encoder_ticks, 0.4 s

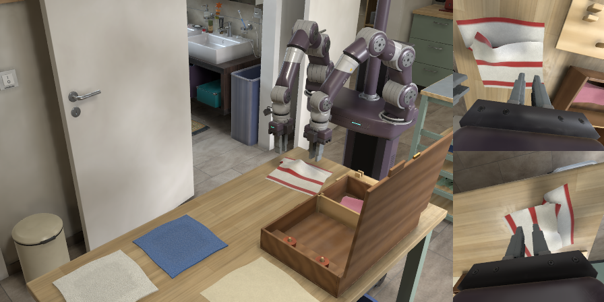R joints -14 30 18 95 7 36 -81, 463 -71 105, 1 7 -100, -100 1 -1, 20. L joints -18 16 35 91 0 37 20, 426 68 112, 1 0 -100, -1 100 0, 18. Torso joints 763. Base. Camera 1729 918 953, -61 -63 -47, -72 70 0
1886,2392,2252,3128,2125,2453,1131,20,1838,2233,2450,3085,2042,2465,2270,18,763,0,0,2048

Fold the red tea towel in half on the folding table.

1882,2407,2245,3108,2106,2463,1150,20,1845,2268,2437,3048,2047,2480,2061,18,763,0,0,2048
